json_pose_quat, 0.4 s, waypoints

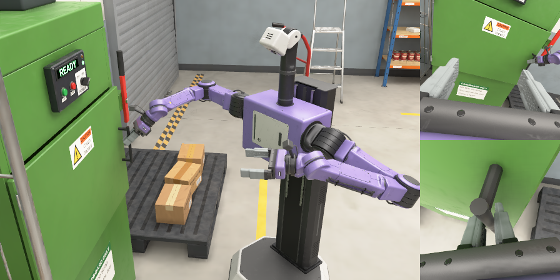R 518 -516 899, 69 -26 -67, -36 -93 0, 18. L 431 203 1077, 64 -77 -7, -75 -64 16, 94. Camera 1190 1035 1710, -53 -72 -44, -80 60 -1
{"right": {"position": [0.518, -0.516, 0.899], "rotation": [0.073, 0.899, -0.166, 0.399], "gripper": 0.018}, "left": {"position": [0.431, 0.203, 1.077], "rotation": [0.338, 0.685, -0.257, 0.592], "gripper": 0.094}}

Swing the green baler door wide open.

{"right": {"position": [0.480, -0.466, 0.901], "rotation": [0.038, 0.910, -0.089, 0.404], "gripper": 0.000}}
